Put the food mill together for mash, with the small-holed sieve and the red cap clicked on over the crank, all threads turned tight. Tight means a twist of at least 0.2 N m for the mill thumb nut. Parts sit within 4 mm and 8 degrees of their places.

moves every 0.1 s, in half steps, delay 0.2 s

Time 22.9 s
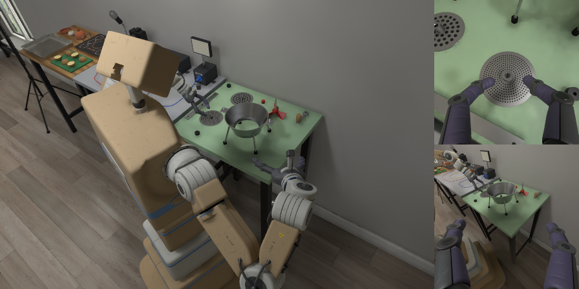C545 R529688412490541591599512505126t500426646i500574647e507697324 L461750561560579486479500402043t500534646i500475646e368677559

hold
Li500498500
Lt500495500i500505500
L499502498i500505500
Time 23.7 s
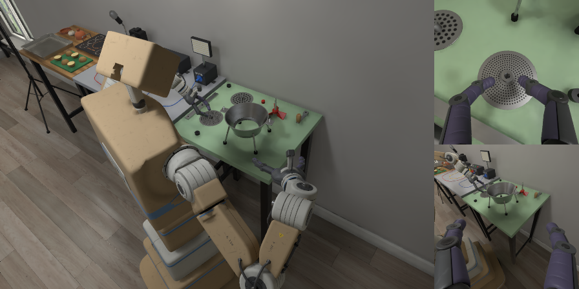C545 R529688412490541591599512505126t500426646i500574647e507697324 L462752560560578486478500402036t500526646i500474647e369678559

L509520496t500495500i500505500
L508512497502500499500t500495500i500505500
L505508496t500495500i500505500
Lt500495500i500505500
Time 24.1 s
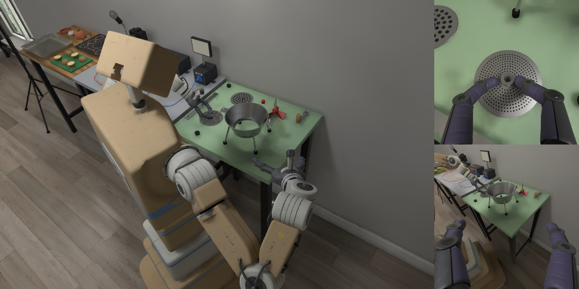C545 R530688412490541591599512505126t500426646i500574647e507697324 L465757560560579486479500402024t500520646i500480647e371681559

Lt500498500i500505500
Lt500497499i500505498
Lt500492496i500513494
Lt500486493i500521490
Lt500485493i500521490
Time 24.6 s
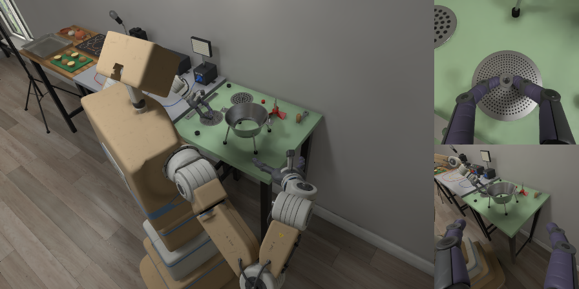C545 R529688412490541591599512505126t500426646i500574647e507697324 L465758560561578487478500402017t500517646i500483647e372682559

Li500521491
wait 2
L499492498
L499484498
L500468497500502500500
L502452496500506500500
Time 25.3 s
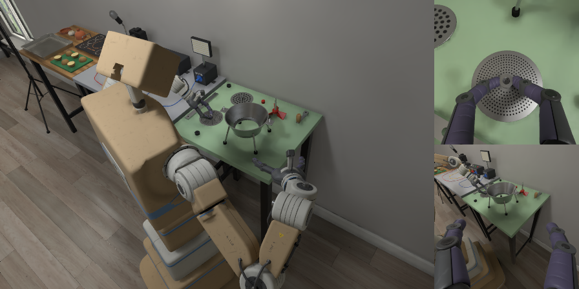C545 R529688412490541591599512505126t500426646i500574647e507697324 L465758560561578487479500402015t500516645i500484646e372682559

L507432493500512500500
L510414490500516500500
L513400488500520500500
L516392484500524500500
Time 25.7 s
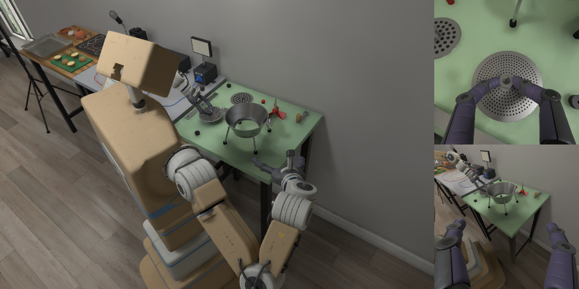C545 R529688412490541591599512505126t500426646i500574647e507697324 L466749559560578484474500403015t500516645i500484646e372679560

L522392479500526500500
L527398476500526500500e555468515
L537416466498526501500e564470510
L546436454498526501500
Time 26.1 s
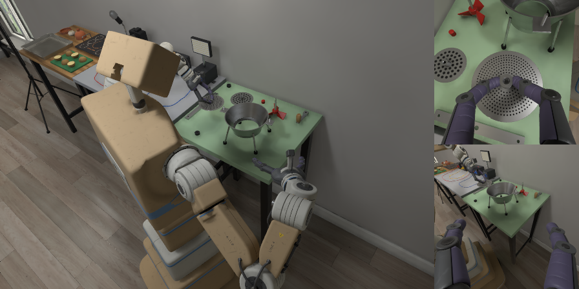C545 R529688412490541591599512505126t500426646i500574647e507697324 L470728556557578476460501408015t500516645i500484646e376673562

L561460441500526500500
L572478433500526500500e594482497
L578490427500526500500e599480490
L579494425500526500500
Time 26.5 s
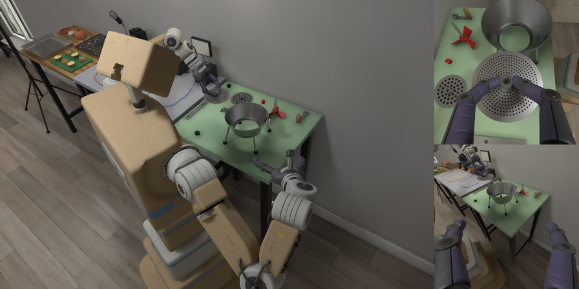C545 R530688412490541591599512505126t500426646i500574647e507697324 L477715548552579466446500416015t500516645i500484646e391668564

L578498424502526499500
L577500425502524499500
L568508436500520497500
L554520449499516498500
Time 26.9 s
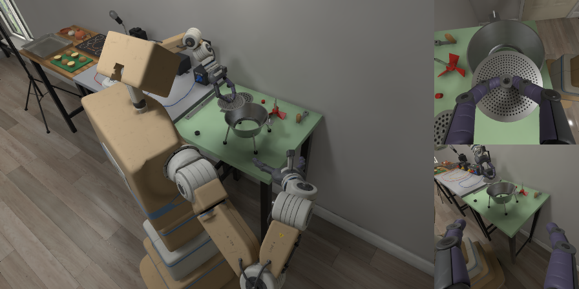C545 R530688412490541591599512505126t500426646i500574647e507697324 L496714531543579456429500430015t500516645i500484646e412665560

L536534464500512500500
L521546478500508500500
L507552490
L499552498
